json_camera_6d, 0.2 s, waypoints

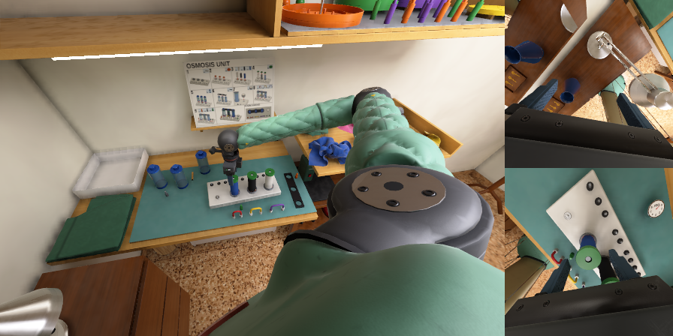R -90 38 879, 0 68 73, 13 -72 68, 72. L -643 303 154, 0 69 73, 73 -49 47, 110. Base. Head -43 46. Camera 836, 0 -69 -73
{"right": {"position": [-0.090, 0.038, 0.879], "rotation": [-0.992, -0.097, 0.085, 0.129, -0.725, 0.677], "gripper": 0.072}, "left": {"position": [-0.643, 0.303, 0.154], "rotation": [-0.681, -0.531, 0.504, 0.732, -0.494, 0.469], "gripper": 0.110}, "base": [0.000, 0.000, 0.000], "head": [-0.746, 0.808]}

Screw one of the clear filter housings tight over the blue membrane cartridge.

{"right": {"position": [-0.118, 0.026, 0.873], "rotation": [-0.998, -0.052, 0.042, 0.067, -0.729, 0.681], "gripper": 0.081}, "left": {"position": [-0.643, 0.303, 0.153], "rotation": [-0.681, -0.531, 0.504, 0.732, -0.495, 0.469], "gripper": 0.110}, "base": [0.000, 0.000, 0.000], "head": [-0.744, 0.807]}
